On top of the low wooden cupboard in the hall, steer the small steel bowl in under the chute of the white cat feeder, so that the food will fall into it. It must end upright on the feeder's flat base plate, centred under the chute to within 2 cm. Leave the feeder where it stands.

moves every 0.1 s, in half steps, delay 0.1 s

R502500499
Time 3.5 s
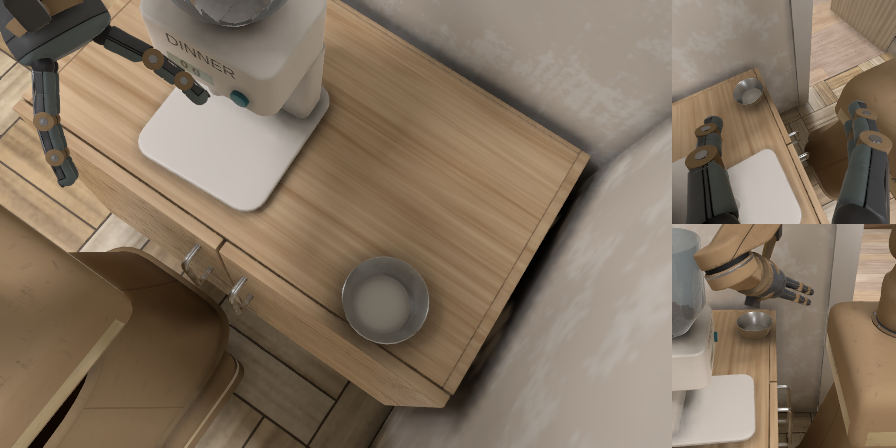C572 R465609303552555434418511444106t500437622i510562623m490562623e429542301

R506506495503500500500t500506500i500494500m500494500
R517516490506498501500t500512500i500489500m500489500
R535532480510498500500t500511500i500489500m500489500
R551548468516496501500t500510499i500490499m500490499
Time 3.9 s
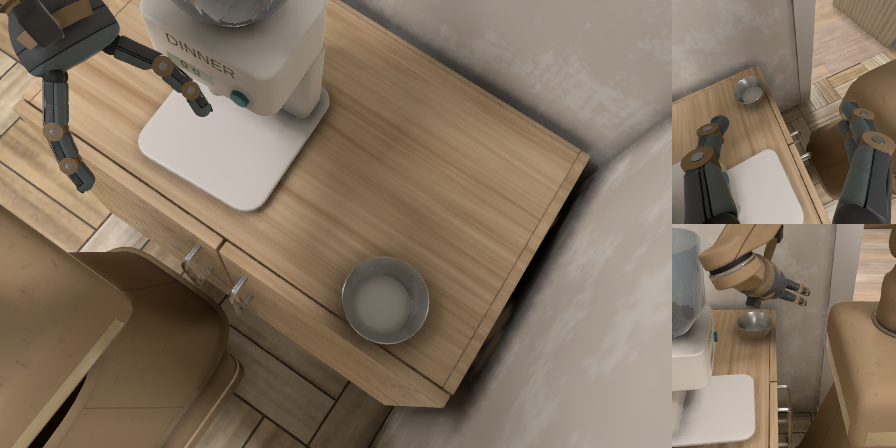C572 R468611301552557436418512444095t500445623i510554624m490554624e430541301

R561560461521494502500t500507499i500490499m500490499
R563564457524496502500t500506500i500489500m500489500
R563566457524496502500t500505500i500488500m500488500
R564566459521494502500t500506500i500488500m500488500
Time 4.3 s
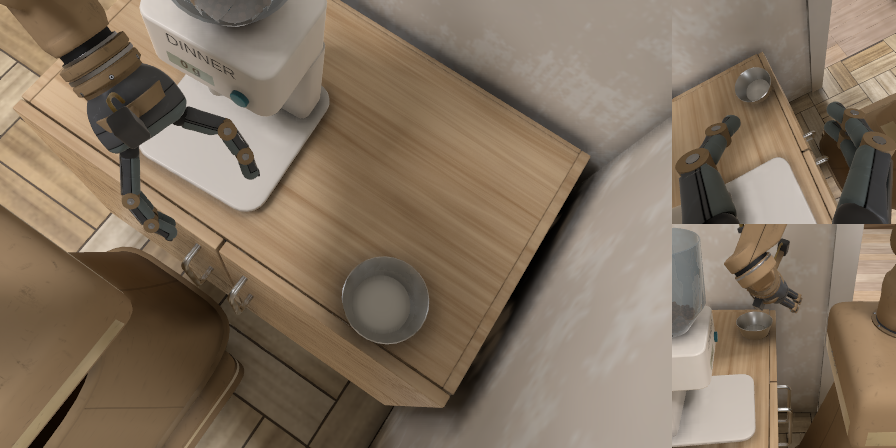C572 R481625293553566447419520444074t500454622i510542623m490542623e438541298

R564566459521494502500t500507500i500488500m500488500
R564568459524494502500t500508500i500488500m500488500
R564570459524494502500t500509500i500495500m500495500
R562570460523494501500t500509500i500495500m500495500
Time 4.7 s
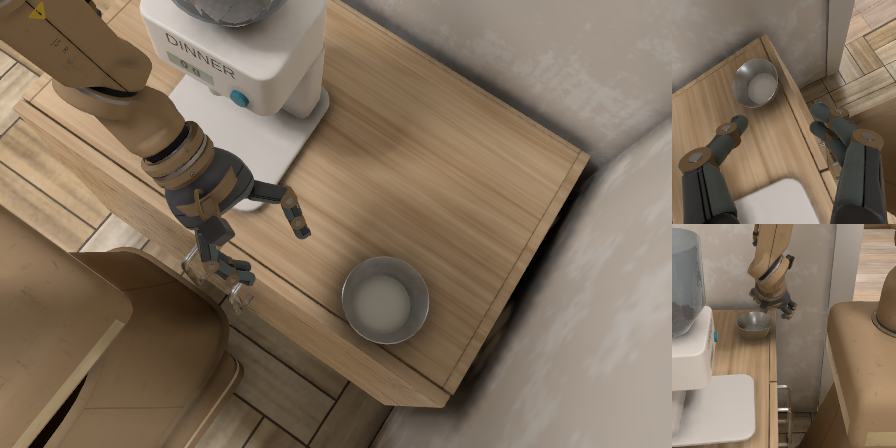C572 R495640284553575461421527445052t500461622i510529623m490529623e451546295

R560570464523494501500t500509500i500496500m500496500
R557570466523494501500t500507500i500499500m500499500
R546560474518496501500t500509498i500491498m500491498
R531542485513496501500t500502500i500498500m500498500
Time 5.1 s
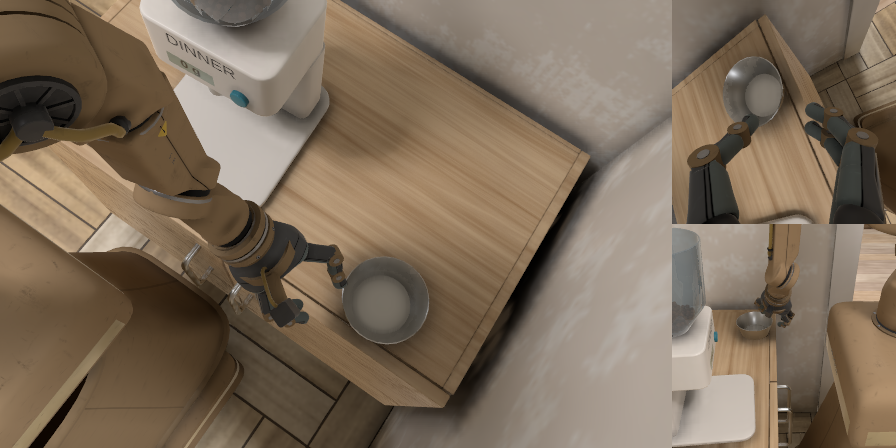C572 R507655276553581475422535448039t500471622i510525623m490525623e467556286

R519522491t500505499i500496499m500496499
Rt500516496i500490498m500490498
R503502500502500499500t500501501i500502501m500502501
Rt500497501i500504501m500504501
